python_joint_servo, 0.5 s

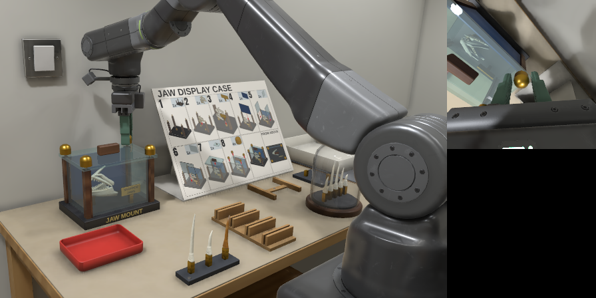R joints -7 65 38 -1 78 -44, 772 15 153, -1 -1 -100, 78 -63 0, 32. Torso joints 494. Base. Camera -178 545 436, 72 -64 -27, -66 -75 4
arm.servo_j([-0.115, 1.126, 0.663, -0.009, 1.357, -0.775])
arm.gripper.move(0.032)
torso.move(0.494)
base.move(0.000, 0.000, 0.000)

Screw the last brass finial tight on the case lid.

arm.servo_j([-0.117, 1.125, 0.663, -0.010, 1.357, -1.048])
arm.gripper.move(0.016)
